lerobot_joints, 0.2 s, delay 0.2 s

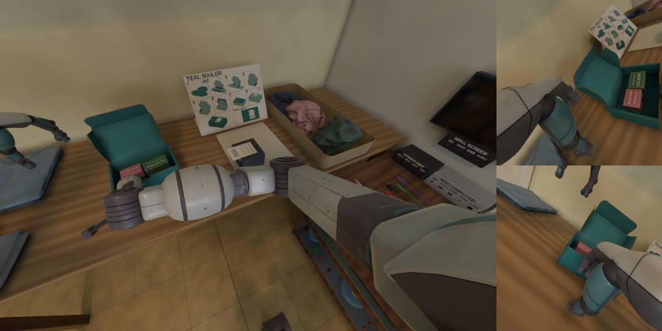R joints 83 13 -79 109 6 -90 75, 661 194 43, 23 3 -97, 96 14 23, 66, tips 21 15 153, 30 101 154, 6 101 154. L joints 108 63 -74 88 91 -54 -14, 840 396 224, 8 -1 -100, -82 56 -7, 98, tips 21 0 154, 30 -119 155, 6 -117 154. Torso joints 404. Base. Camera 218 -33 591, 59 -27 -76, -42 -91 0
{"right_j1.pos": 82.6, "right_j2.pos": 13.0, "right_j3.pos": -79.3, "right_j4.pos": 108.7, "right_j5.pos": 6.0, "right_j6.pos": -90.1, "right_j7.pos": 74.7, "right_grip.pos": 55, "right_thumb_x.pos": 21.1, "right_thumb_y.pos": 14.8, "right_thumb_z.pos": 153.0, "right_index_x.pos": 29.8, "right_index_y.pos": 100.9, "right_index_z.pos": 154.2, "right_middle_x.pos": 5.8, "right_middle_y.pos": 101.5, "right_middle_z.pos": 154.5, "left_j1.pos": 107.6, "left_j2.pos": 63.2, "left_j3.pos": -73.8, "left_j4.pos": 87.6, "left_j5.pos": 91.5, "left_j6.pos": -54.5, "left_j7.pos": -13.6, "left_grip.pos": 82, "left_thumb_x.pos": 21.4, "left_thumb_y.pos": -0.2, "left_thumb_z.pos": 153.5, "left_index_x.pos": 30.0, "left_index_y.pos": -119.4, "left_index_z.pos": 155.0, "left_middle_x.pos": 6.0, "left_middle_y.pos": -117.0, "left_middle_z.pos": 154.5, "t1.pos": 403.5, "forward.pos": 0.0, "left.pos": 0.0, "turn_left.pos": 0.0}

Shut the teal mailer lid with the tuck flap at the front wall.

{"right_j1.pos": 82.7, "right_j2.pos": 13.1, "right_j3.pos": -79.2, "right_j4.pos": 108.7, "right_j5.pos": 6.1, "right_j6.pos": -90.1, "right_j7.pos": 74.6, "right_grip.pos": 56, "right_thumb_x.pos": 21.2, "right_thumb_y.pos": 15.4, "right_thumb_z.pos": 152.8, "right_index_x.pos": 29.7, "right_index_y.pos": 100.3, "right_index_z.pos": 154.2, "right_middle_x.pos": 5.8, "right_middle_y.pos": 100.5, "right_middle_z.pos": 154.5, "left_j1.pos": 110.1, "left_j2.pos": 55.4, "left_j3.pos": -75.4, "left_j4.pos": 76.2, "left_j5.pos": 91.7, "left_j6.pos": -53.3, "left_j7.pos": -14.0, "left_grip.pos": 66, "left_thumb_x.pos": 21.4, "left_thumb_y.pos": -9.4, "left_thumb_z.pos": 153.6, "left_index_x.pos": 30.0, "left_index_y.pos": -109.9, "left_index_z.pos": 154.9, "left_middle_x.pos": 6.1, "left_middle_y.pos": -105.9, "left_middle_z.pos": 154.5, "t1.pos": 402.0, "forward.pos": 0.2, "left.pos": -0.1, "turn_left.pos": 0.0}
